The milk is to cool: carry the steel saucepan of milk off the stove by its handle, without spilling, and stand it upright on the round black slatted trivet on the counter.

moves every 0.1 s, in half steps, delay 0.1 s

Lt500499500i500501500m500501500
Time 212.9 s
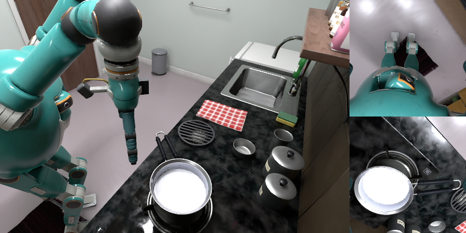C538 R479580334499600500473500596126t500425646i512574647m488574647e439542393 L444567431501600500528499404126t500575645i512426647m488426647e405534490

L511500488497506499500t500491500i500509500m500509500
L525502468492514496500t500488500i500512500m500512500
L539506448489522491500t500489500i500511500m500511500
L552508436486530490500t500492500i500511500m500511500
L558512429483532489500t500493500i500511500m500511500
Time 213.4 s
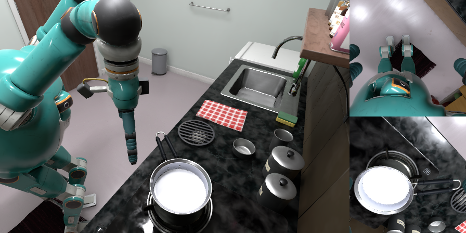C538 R480580334500600500473500596126t500425646i512574647m488574647e439542393 L452567421505600492512491401104t500562646i512440647m488440647e410537483

L559518427483532487500t500494500i500511500m500511500
L559520427484534484500t500494500i500511500m500511500
L561522426486534484500t500494500i500504500m500504500
L560526424485532482500t500493500i500504500m500504500
L557530427485530482500t500492500i500504500m500504500
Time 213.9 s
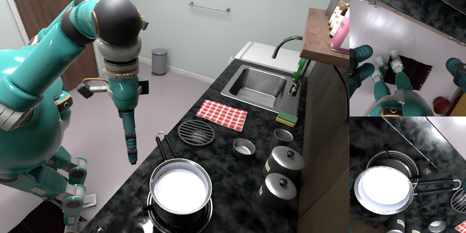C538 R480580334500600500473500596126t500425646i512574647m488574647e439542393 L468573401512596475480478405082t500552646i512452647m488452647e418546469

L556532430486532479500t500500499i500503500m500503500
L557534432486532479500t500491499i500511499m500511499
L555534432488530479500t500497500i500501500m500501500
L553536433488530477500t500499500i500501500m500501500
L549536439488530477500t500501500i500496500m500496500
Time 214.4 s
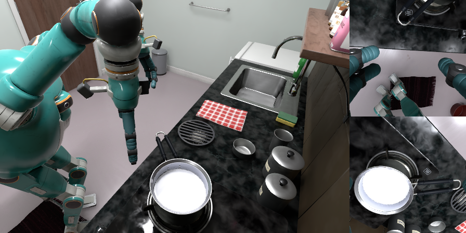C538 R480580334500600500473500596126t500425646i512574647m488574647e439542393 L483582382520589460449474418070t500545646i512458647m488458647e421557454

L547538441490530476500
L544540444489528474500t500499500
L539540446489528474500
L537540453490526472500
L532540457492526471500
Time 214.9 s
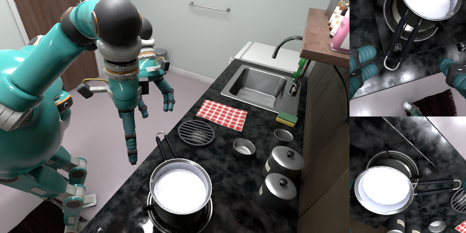C538 R480580334500600500473500596126t500425646i512574647m488574647e439542393 L494593368527579445425482437072t500545646i512456646m488456646e422569443

L528538465492526471500
L523538469490524472500
L517534475491522475500
L510526486495516479500
L503516490497510486500
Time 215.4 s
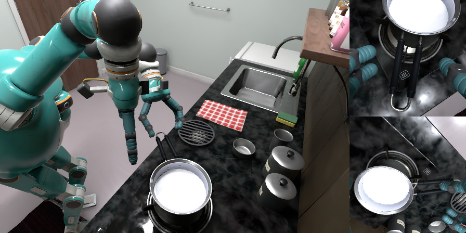C538 R480580334499600500473500596126t500425646i512574647m488574647e439542393 L500601360532568434411498454072t500545646i512456646m488456646e427577448

hold
hold
L501502497
L504514488497500499500
L509528476
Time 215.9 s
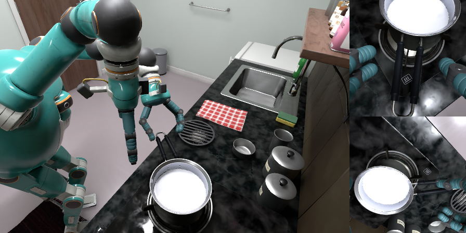C538 R479580334500600500473500596126t500425646i512574647m488574647e439542393 L500603359533566433410500456072t500545646i512456646m488456646e427578447

L512546468495500498500
L513562464490500495500
L513572470489500493500
L510572480489500493500t500496500i500504500m500504500
L506556487t500488500i500512500m500512500
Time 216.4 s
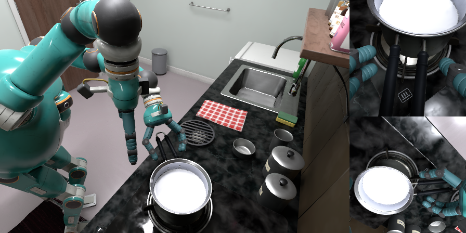C538 R480580334499600500473500596126t500425646i512574647m488574647e439542393 L504619351535560428410500456071t500545646i512457646m488457646e426590441

L504540492t500488500i500512500m500512500
L501520496t500488500i500512500m500512500
Lt500488500i500512500m500512500
Lt500495499i500503500m500503500
Lt500489496i500507498m500507498
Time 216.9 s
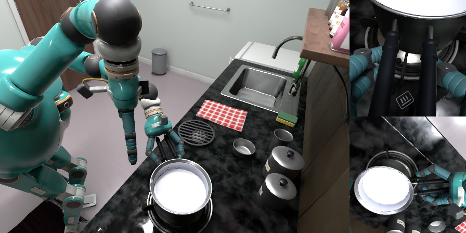C538 R480580334500600500473500596126t500425646i512574647m488574647e439542393 L504625350536559427410500456037t500527646i512473647m488473647e426594440

Lt500475491i500519494m500519494
Lt500480493i500517495m500517495
Lt500483494i500516496m500516496
Lt500489496i500512497m500512497
Lt500491498i500510498m500510498
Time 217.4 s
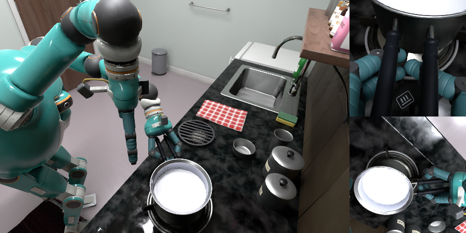C538 R480580334499600500473500596126t500425646i512574647m488574647e439542393 L504625350536559427410500456000t500503637i512493641m488493641e426594440

Lt500492498i500509498m500509498
Lt500497501i500504500m500504500
L500500500496500499500t500501502i500501501m500501501
L500500500489500498500t500502502m500500501
L500498500484500497500t500499501i500503500m500502500
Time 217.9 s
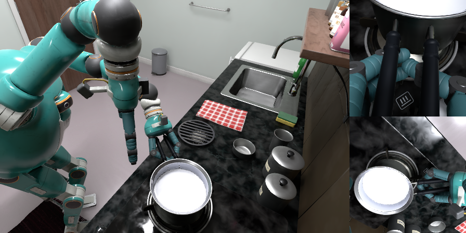C538 R479580334500600500473500596126t500425646i512574647m488574647e439542393 L504624350536556425410499456000t500503640i512494643m488494643e428594444

L498496501484500497500t500500501i500502500m500502500
L498492501487500498500t500499500i500503499m500503499
L501486502489500499500t500497499i500504499m500504499
L501478502492500501500t500494498i500506498m500506498
L500468500t500492496i500508497m500508497
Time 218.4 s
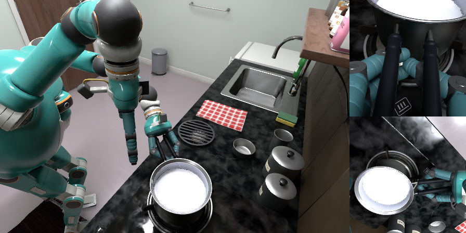C538 R480580334499600500473500596126t500425646i512574647m488574647e439542393 L504622350537548420410496456000t500503641i512494644m488495644e430596450

L500462500t500490495i500510495m500509496
L500460500t500488493i500513494m500510495
L501470502492500496500t500486492i500514493m500512494
L501480502490500495500
L501490502t500485492i500515493m500513494
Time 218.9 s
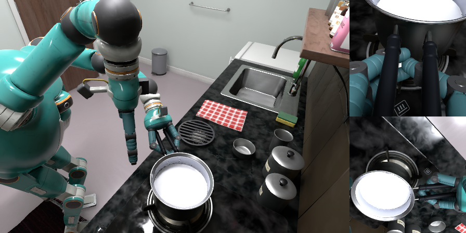C538 R480580334499600500473500596126t500425646i512574647m488574647e439541393 L504616350537548421410496456000t500502641i512495644m488497643e430592450

hold
L500494500490500497500
hold
hold
L502496506
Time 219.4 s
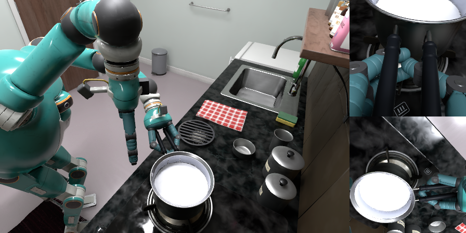C538 R480580334499600500473500596126t500425646i512574647m488574647e439542393 L504616350537547420410496456000t500501641i512495644m488498644e431593451

L504496511
L505496521e510494524
L505494532491498499500e513492538
L508494548e519498555
L511500562491498499500t500484491i500516493e522506571
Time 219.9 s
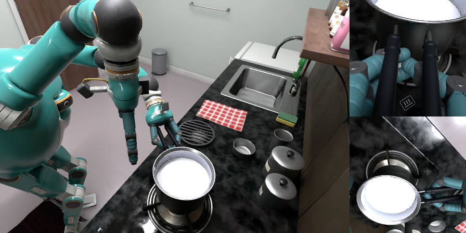C538 R480580334500600500473500596126t500425646i512574647m488574647e439540393 L505616357537547420411496456000t500501641i512495644m488498644e432591458

L515498575492496496500e523506579
L518490583492496496500e518502583
L516492590e514508582
L516496594493498498500e510512583
L519492597491496499500e503512582
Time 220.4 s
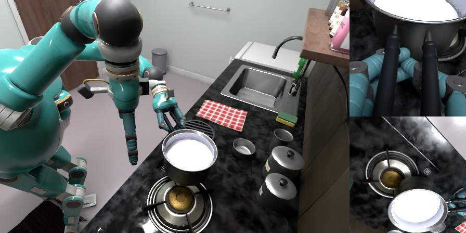C538 R480580334499600500473500596126t500425646i512574647m488574647e439541393 L510616379540547421412496453000t500501641i512494645m488498644e435590479

L520496599491496499500e500518578
L520494599492496496500e496520575
L517496598492496496500e494522570
L517494598493496498500e493522564
L516494596493496498500e491524560
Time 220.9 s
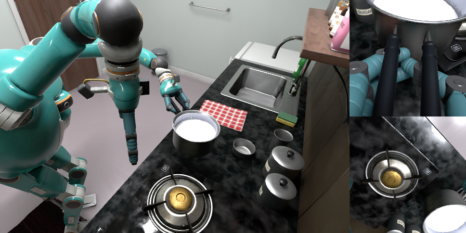C538 R480580334500600500473500596126t500425646i512574647m488574647e439541393 L516616405543547423414495449000t500501641i512495645m488498644e433592497

L516504596e490530556
L519508597492496496500i500517492m500513493e488530551
L518510595e487532547
L514524590492496496500e487538541
L515536586e489544536
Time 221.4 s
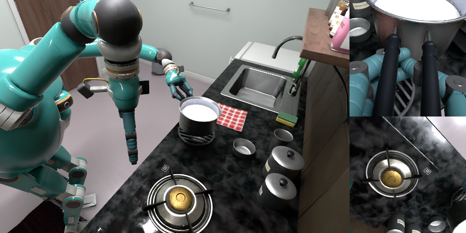C538 R480581334499600500473500596126t500425646i512574647m488574647e439541393 L521621431545547424416495447000t500501641i512495645m488498644e429599510

L516540581492496496500e489544529
L512550570e491550522
L507554557495498498500e490550514
L505554539e494550506
L502552525e495542504
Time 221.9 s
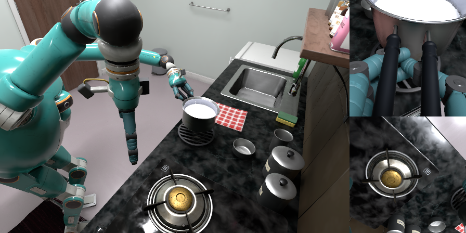C538 R480580334499600500473500596126t500425646i512574647m488574647e439541393 L524635448547547425417495445000t500501641i512495645m488498644e426609515

L502538512e496534499
L498526505492498496500e496530499
L496512499e496524501
L496506499e499518503
L497500499e500512500
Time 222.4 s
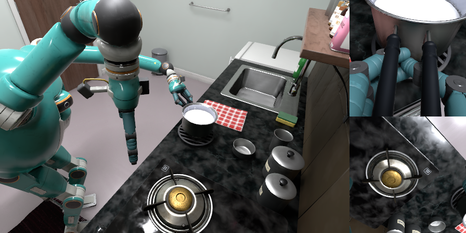C538 R480581334499600500473500596126t500425646i512574647m488574647e439541393 L525643450548547426417495444000t500501641i512495645m488498644e425613514

Le500508500
hold
hold
hold
hold
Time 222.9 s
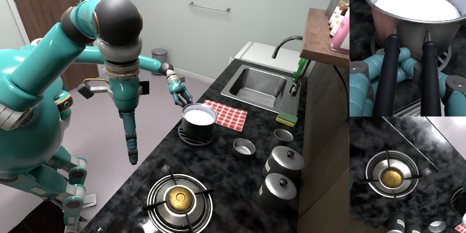C538 R480580334499600500473500596126t500425646i512574647m488574647e439541393 L525643450548547426417495444000t500501641i512495645m488498644e425613514

hold
L496492499
hold
hold
hold
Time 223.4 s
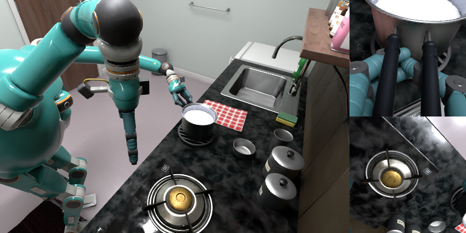C538 R480580334499600500473500596126t500425646i512574647m488574647e439541393 L525643450548547426417495444000t500501641i512495645m488498644e425613514

L500502500
L501512502
L501518502
L500518500
L499512498
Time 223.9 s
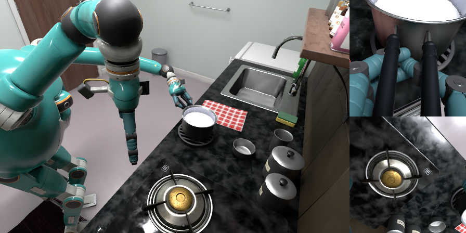C538 R480581334499600500473500596126t500425646i512574647m488574647e439541393 L525647450548547426417495444000t500501641i512495645m488498644e425616513

L497508499494500496500
L498504501496500495500
L498504501501500496500
L498502501506500498500
L497506499517502505500i500516492
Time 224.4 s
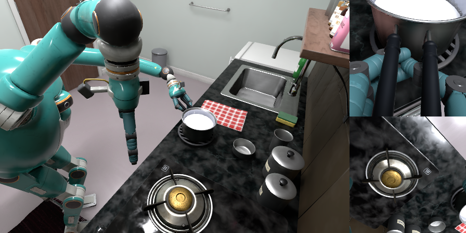C538 R480580334499600500473500596126t500425646i512574647m488574647e439541393 L526650450548549428417498444000t500501641i512496645m488498644e426616512

L499506498517502507500t500493496i500508496m500505497
L499506498513500506500t500511502i500492501m500491501
L498504501508500504500t500521504i500483502m500483502
Lt500523504i500481502m500483502
Lt500521503m500486502
